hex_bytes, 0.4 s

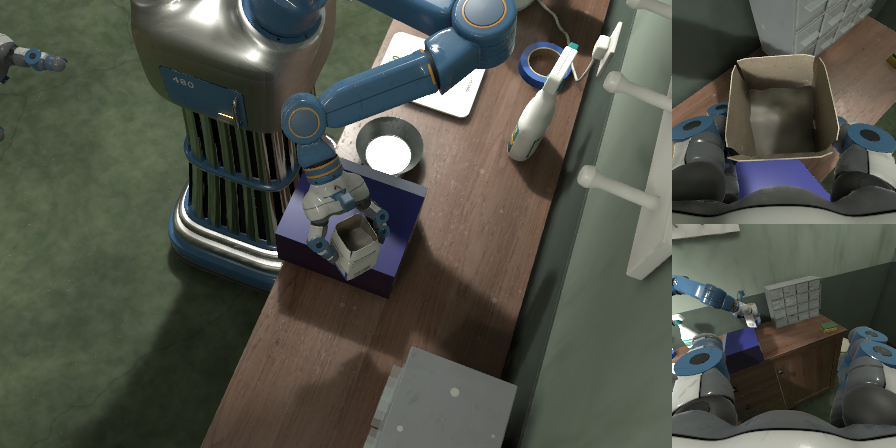R -459 933 642, 76 7 -65, -65 20 -73, 115, tips 0 -72 116, 15 70 117, -15 70 117. L 52 1087 471, 37 67 -65, -87 0 -49, 58, tips 0 40 116, 15 -41 118, -15 -40 117. Camera 2117, 2 91 42, 100 -2 0

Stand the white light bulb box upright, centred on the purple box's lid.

8008008008008008000008008008008008008008008008006EA7146B5A828165BE9F3800800800800800800800800800
